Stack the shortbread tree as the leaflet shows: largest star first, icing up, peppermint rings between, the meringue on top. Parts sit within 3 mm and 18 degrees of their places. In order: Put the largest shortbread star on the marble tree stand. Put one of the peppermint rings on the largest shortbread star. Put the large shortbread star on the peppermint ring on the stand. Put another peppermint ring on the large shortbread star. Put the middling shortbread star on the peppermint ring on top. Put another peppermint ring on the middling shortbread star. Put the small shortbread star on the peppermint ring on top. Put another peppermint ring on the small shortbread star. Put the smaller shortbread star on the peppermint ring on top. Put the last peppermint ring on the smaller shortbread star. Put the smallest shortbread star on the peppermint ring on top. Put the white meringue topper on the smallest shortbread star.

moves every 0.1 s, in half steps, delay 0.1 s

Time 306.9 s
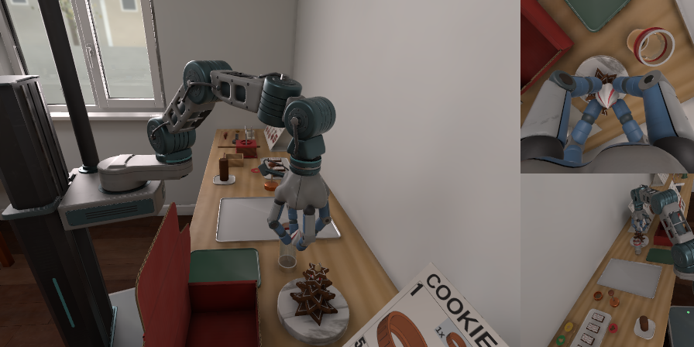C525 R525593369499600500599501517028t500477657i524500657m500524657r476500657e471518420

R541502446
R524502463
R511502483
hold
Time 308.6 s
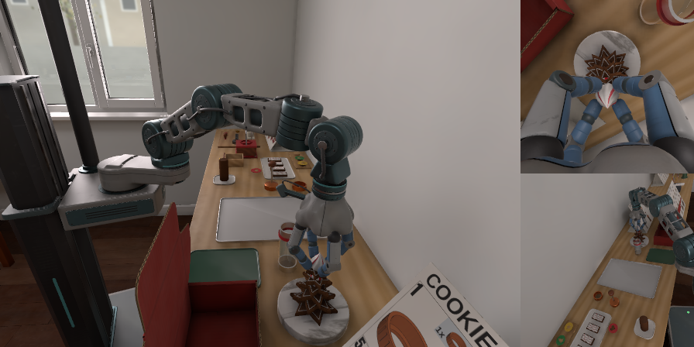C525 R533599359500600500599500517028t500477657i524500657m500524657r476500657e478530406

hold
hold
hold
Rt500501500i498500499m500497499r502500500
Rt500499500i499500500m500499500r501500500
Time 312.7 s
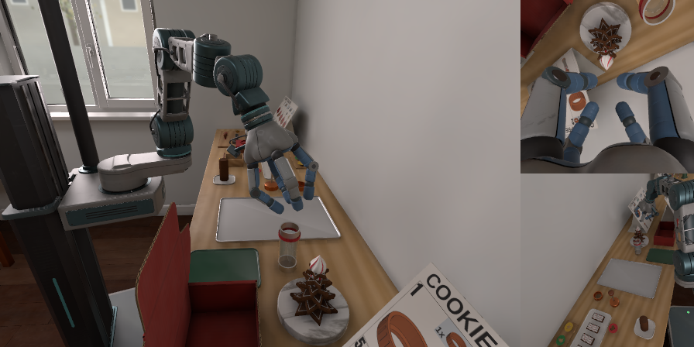C525 R518568369542587473590463522044t500469658i531500658m500531658r469500658e447501442

hold
hold
hold
hold
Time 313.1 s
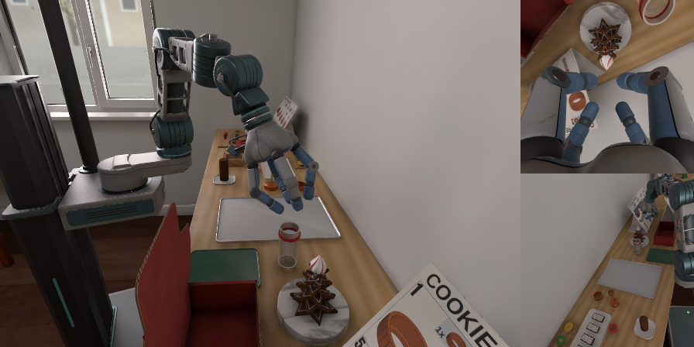C525 R518568369542587473590463522044t500469658i531500658m500531658r469500658e447501442

done
